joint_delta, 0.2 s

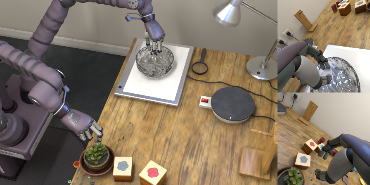R joints -96 38 -108 105 28 34 -15, 556 -243 246, 21 -3 -98, 97 -12 21, 36, tips 14 17 139, 24 68 140, 6 67 140, -9 32 70, -22 31 62. L joints 44 26 54 74 -17 64 -37, 634 340 170, -5 -5 -100, -77 64 1, 16, tips 14 -23 140, 24 -51 141, 7 -58 140, -9 -35 59, -23 -34 54. Torso joints 410. Camera 1012 -958 1428, -22 62 -76, 96 28 -5

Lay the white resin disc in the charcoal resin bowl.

R500500500501500500500501t500500500i500500500m500500500r499501499l500500500 L522526501508487479479485t502493498i499503498m500503499r500500500
